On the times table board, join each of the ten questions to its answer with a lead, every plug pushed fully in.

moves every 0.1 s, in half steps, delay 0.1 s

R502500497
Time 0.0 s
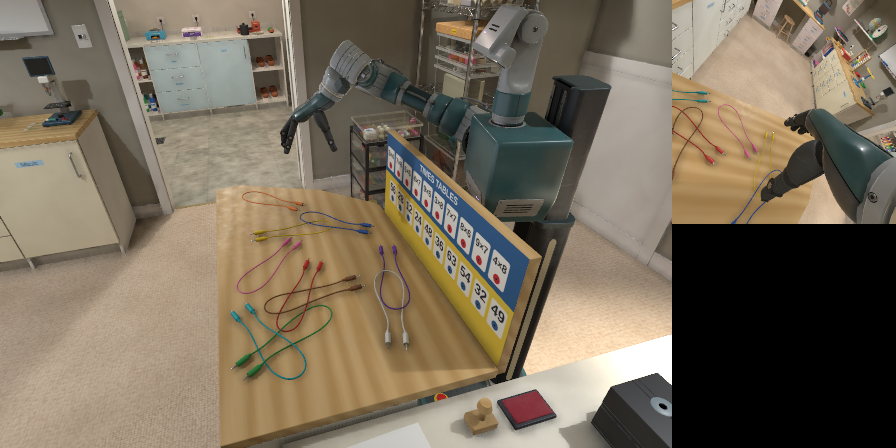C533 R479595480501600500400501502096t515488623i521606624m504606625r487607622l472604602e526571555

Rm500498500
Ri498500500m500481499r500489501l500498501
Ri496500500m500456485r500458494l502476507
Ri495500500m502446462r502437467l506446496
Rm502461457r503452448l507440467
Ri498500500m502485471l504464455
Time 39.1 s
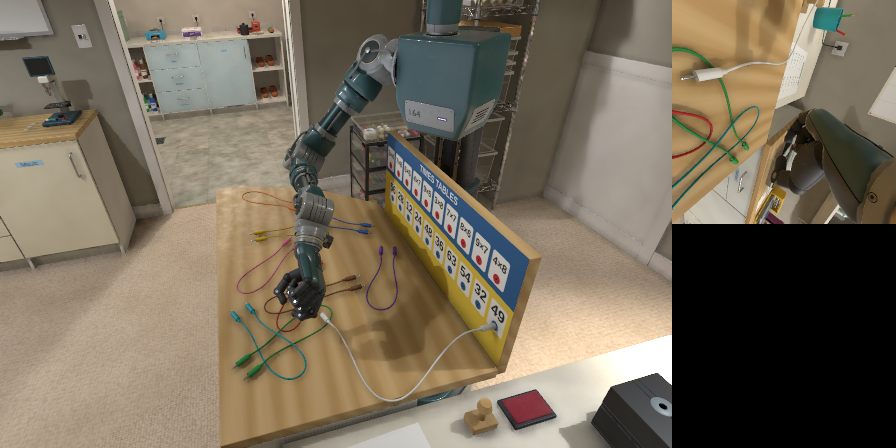C533 R467648393432558455565518426013t518528607i517567608m507544574r490540566l478539560e472617512

R531540569522522439500
R535536569522522439500
R540526573522522439500
R546520575524520438500
R549510575526518439500
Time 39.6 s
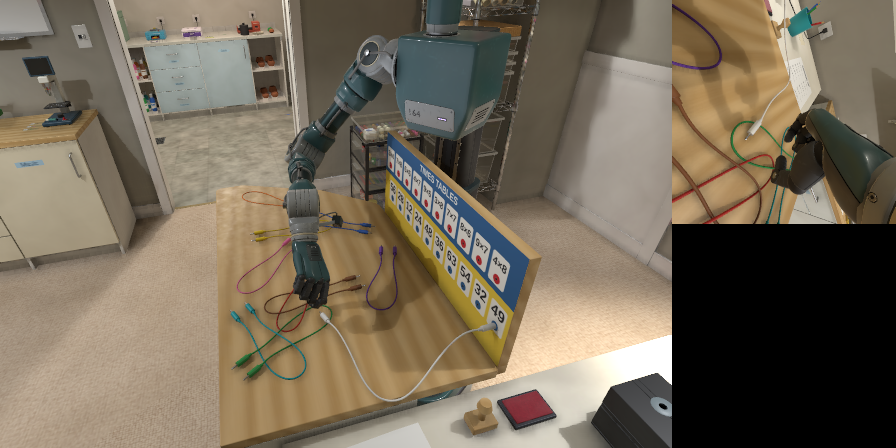C533 R476660413468592479553499415013t518528607i517567608m507544574r490540566l478539560e472617522

R552502574526518439500
R555490577526518439500
R557482581527518438500
R554470584527518438500
R549470580525516444500
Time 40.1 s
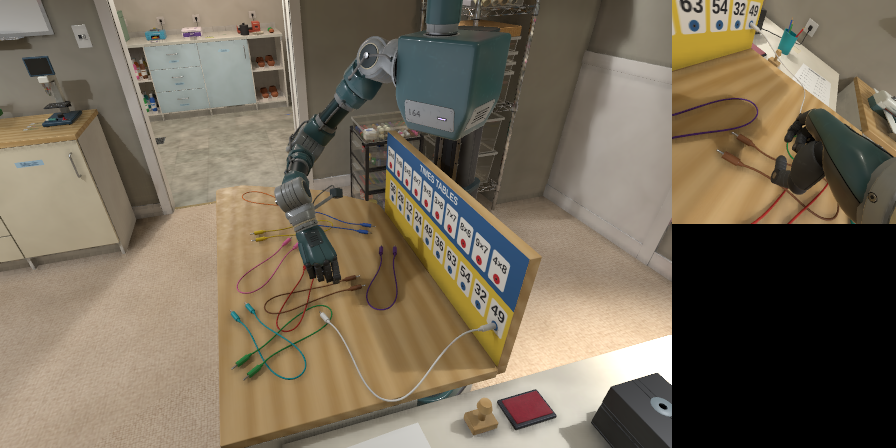C533 R491659434520598503536495407013t518528607i517567608m507544574r490540566l478539560e472615535

R533506553516510462500
R516550522508504483500
R506562502
R503546500
R503522500
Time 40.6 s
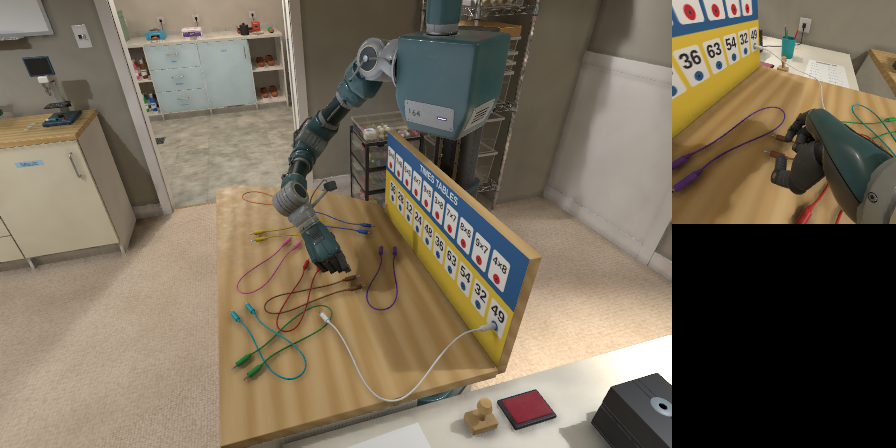C533 R499663446548587512527498404013t518528607i517567608m507544574r490540566l478539560e475615542

hold
hold
hold
R506506499501498498500
R513516500504492498500
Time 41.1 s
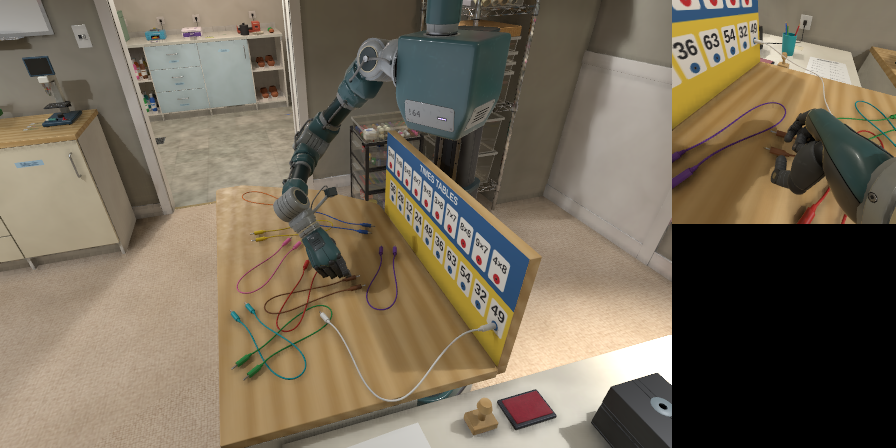C533 R499666445547587512527498404013t518528607i517567608m507544574r490540566l478539560e476616542

R517524498504490498500
R510528497
R504526498
R502524501
R502518501
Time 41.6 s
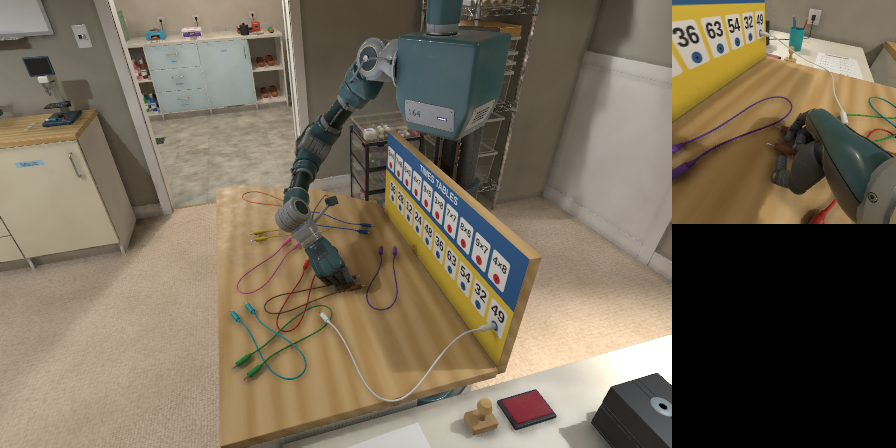C533 R501673445548586516532500405013t518528607i517567608m507544574r490540566l478539560e478618539

R503516500
R504510498t500505499i500495500
Rt499505500
hold
R503506502i500496501
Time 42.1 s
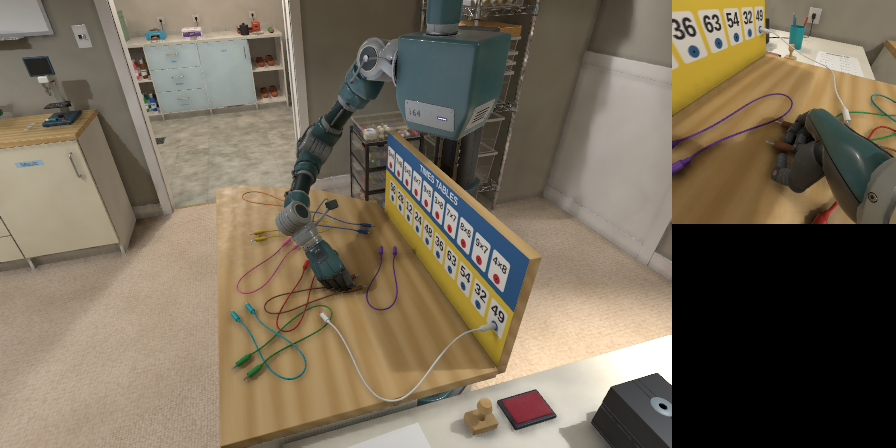C533 R501675445548586516532500405007t518531606i518562607m507544574r490540566l478539560e478619538

Ri500496500
Rt499502500i500495500
Rt499503500i500495500
R502508501t499504501i500498501
Rt499501500i500499500
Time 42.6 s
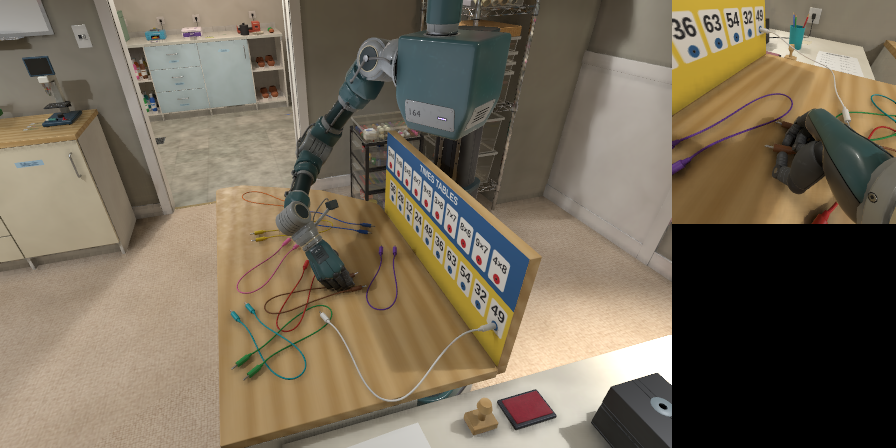C533 R501675445548586516532499405002t518533606i518557608m507544574r490540566l478539560e478619538

R503508502t500505498i501495498m500500498r500501498l500500498
R503506502t500509496i502491496m500500497r500500497l501500497
Rt500509496i502491496m500500497r500500497
R503506502t500509496m500500497r500500497l501501497
R503506502t500509496m500500497r500500497
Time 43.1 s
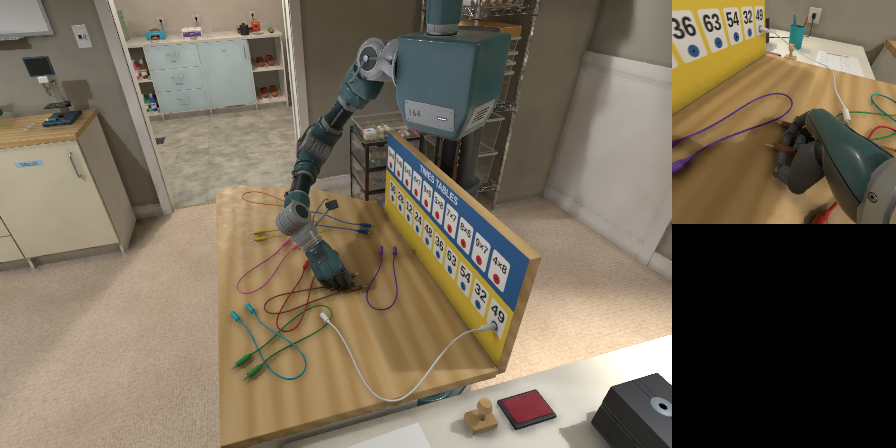C533 R501675445548586516532500405000t519535606i520556607m507544571r490540563l479539557e478619538

Rm500500497r500500497l500500498
Ri500491496m500500497r500500497l500500498
hold
Rt500509496m500500497r500501497l500501498
hold
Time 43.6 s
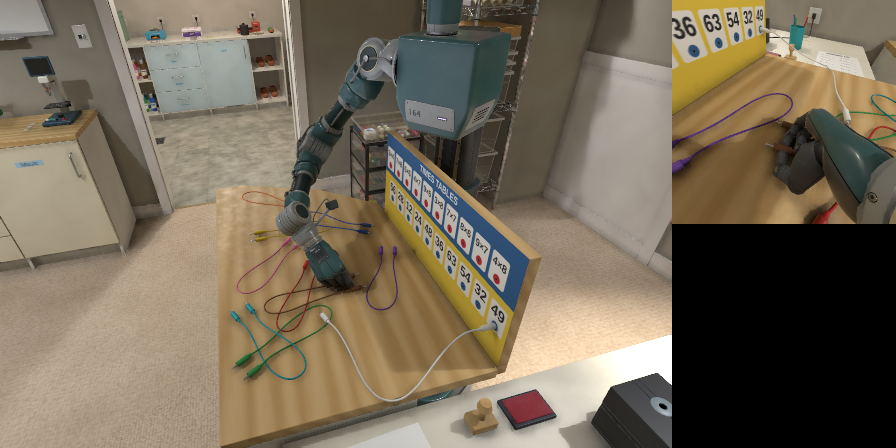C533 R501675445548586516532499405000t519535606i519556607m507544567r490540559l479540553e478619538

Rm500500497l500501498
Rm500501498r499501499
R502502501
R502492501
R502474501r500502499
R500454500t500509496i502492496
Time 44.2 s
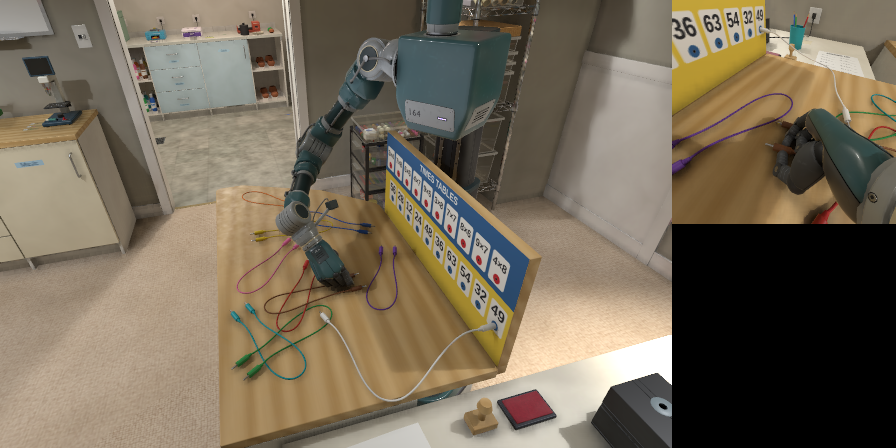C533 R501675445548586516532500405001t519535606i519556608m507545563r490542557l478542551e478618538

R497434498500502500500t499506498i501495498m500500499
R492416494501504498500t500505498i501496498
R482396487503508492500t500505498m500500501
R470380480504512488500m500500501
R461368473504516485500i500495497
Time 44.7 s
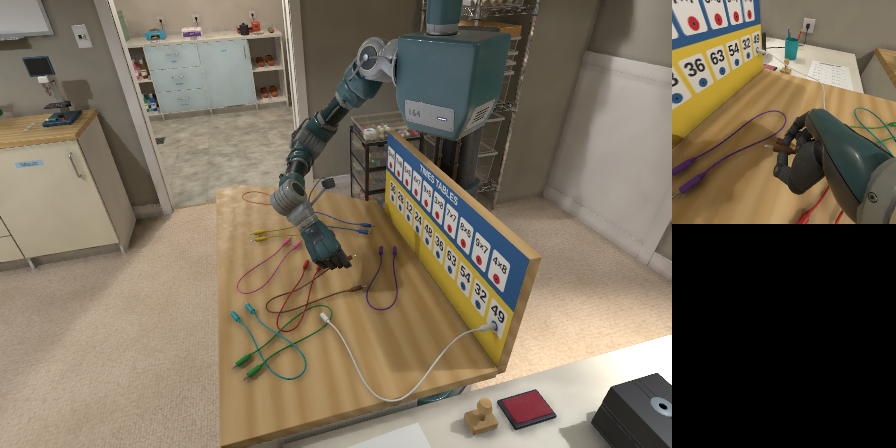C533 R499656444550585515529500404001t518534607i519556608m507545563r490543556l478542551e473614539

R457366470505518484500t501507497i501494497
R459366469505520481500i501493496
R463366469503520482500i501494497
R468364473503520482500t500505498i501495498
R475362476502520481500
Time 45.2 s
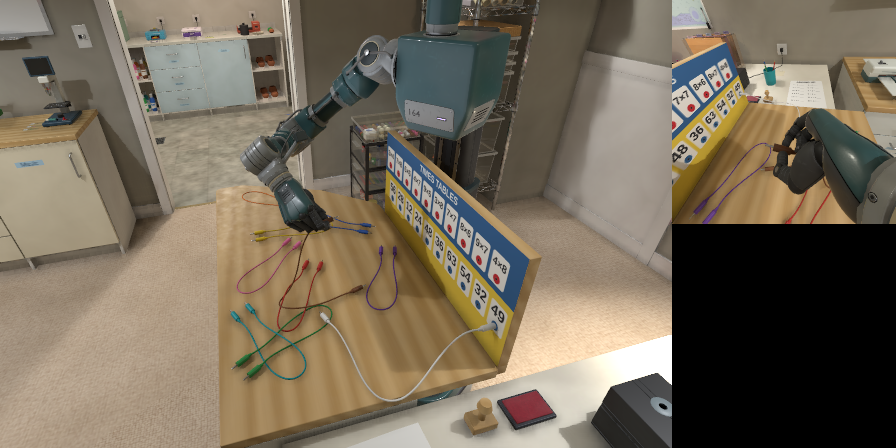C533 R488621436564577508512500401001t518535607i519556608m507545563r490543556l478542551e463606533

R486360479501518483500
R498358483501518483500r500500501
R511356488501518483500
R520358493499518484500
R524362495499518484500
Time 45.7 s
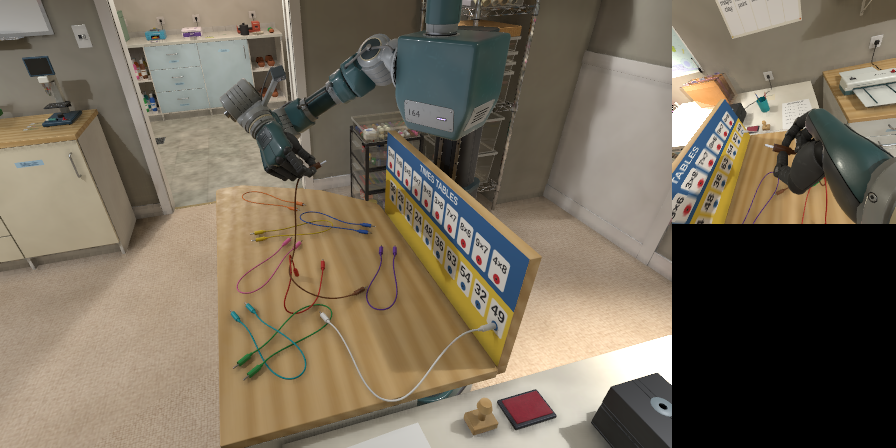C533 R485584430576565497495501400001t518534607i519556608m507545563r490543557l478542551e455596525

R521368496498518483500t500506497i501494497
R517384498496516485500t500507496i501493496r500500499
R510408500497512488500t501508496
R507426500499512492500t501505498i501495498m500500499
R509434502499512492500
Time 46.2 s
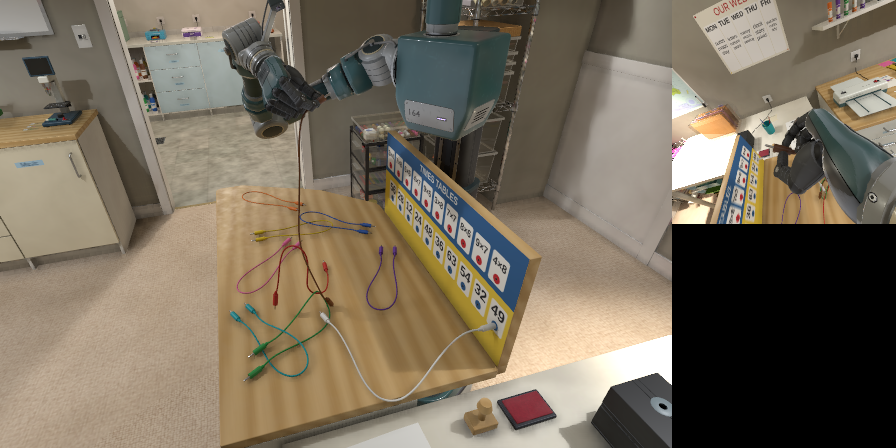C533 R489553429582555484481500402001t517535606i519556608m507545563r490543556l478542551e449585518

R514436505498512493500t500505498m499500500
R521440509498512496500i501495497m500500501
R526452509500512497500
R528472509500512497500
R530500510498512499500
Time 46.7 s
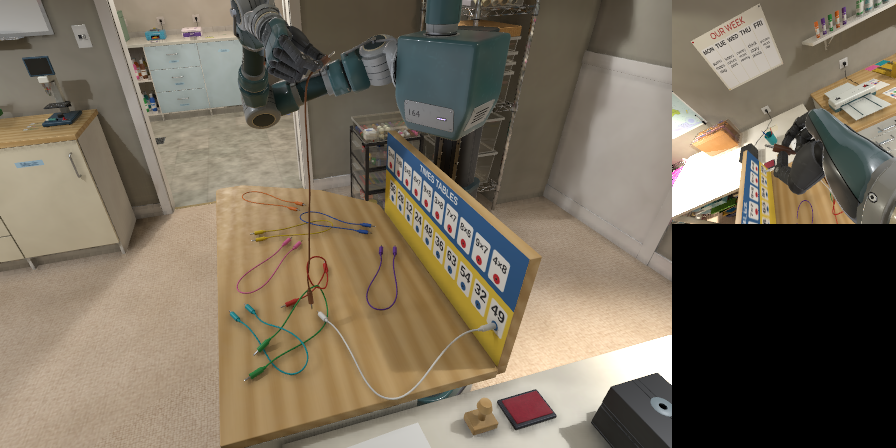C533 R492537430582551475470501404001t517534607i519556608m507545563r490543556l478542551e446577516

R531530509500512500500
R541562496502504504500
R557590475503492510500
R571604453505482514500
R576608440505476516500
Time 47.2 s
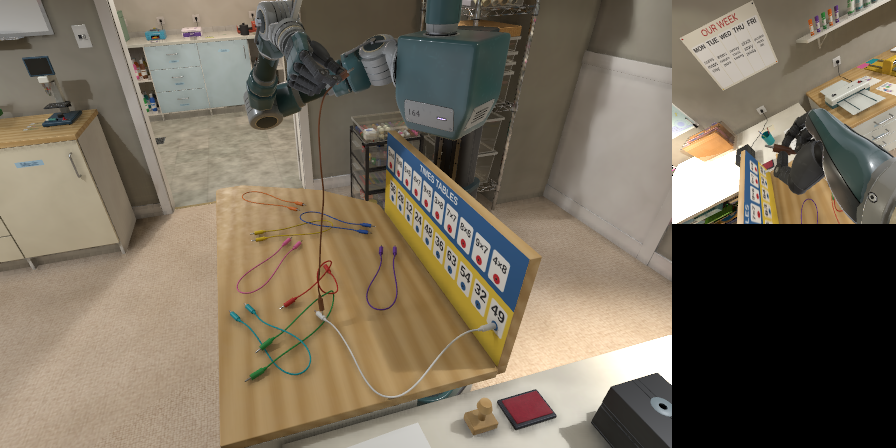C533 R501547429580553471466500406001t517534607i519556608m507545563r490543556l478542551e447581519

R576608437505474519500t501507497i501494497
R570612440503474520500t501508496i501493496
R567616445501476518500i502492496m500500499
R562620449502478517500t501509495i502491495
R558622451501480516500t501510495
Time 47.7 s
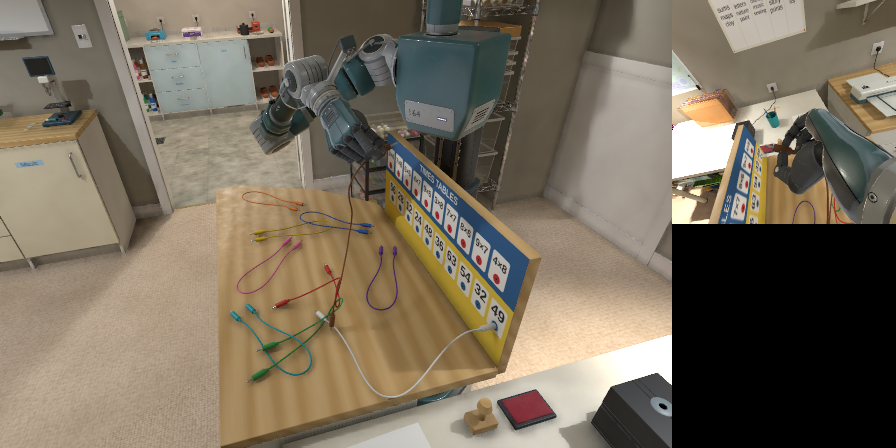C533 R520577415575565491488500401001t517535607i519556608m507545563r490543556l478542551e454593503

R554626453501482516500
R551628456499484514500
R547630458499486514500
R546632459499486514500
R545632461498486513500
